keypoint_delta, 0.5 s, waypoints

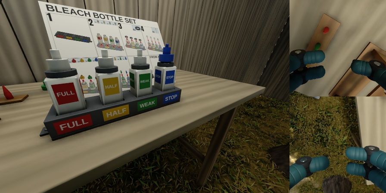R 260 -106 170, -1 100 1, -34 -1 94, 20, tips 0 -19 129, 12 18 131, -12 18 131. L -399 10 257, -4 100 0, 83 3 -56, 32, tips 0 25 129, 12 -24 131, -12 -24 130. Base. Head 0 25. Camera 148, 0 42 91, 100 0 0

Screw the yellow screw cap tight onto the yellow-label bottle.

R500500500t500500500i500500500m500500500 L383537538500501520493500484t500499500i500500500m500500500 B500500500
